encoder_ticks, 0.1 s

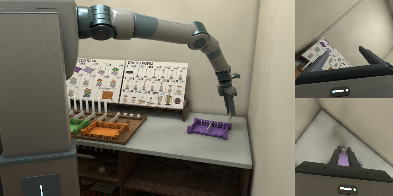R joints 52 83 -105 46 -66 39 -130, 285 -966 103, 0 -28 -96, -100 0 0, 30. L joints -8 21 -23 121 -20 9 94, 524 67 347, 75 -56 37, -57 -25 78, 128. Torso joints 831. Base. Camera -1023 -166 624, 93 -22 -28, -23 -97 0
2636,2992,850,2568,1300,2497,570,30,1952,2283,1781,3427,1826,2152,3117,128,831,0,0,2048

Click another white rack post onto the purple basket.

2644,2998,852,2576,1289,2502,576,30,1952,2283,1781,3427,1826,2152,3117,128,831,0,0,2048
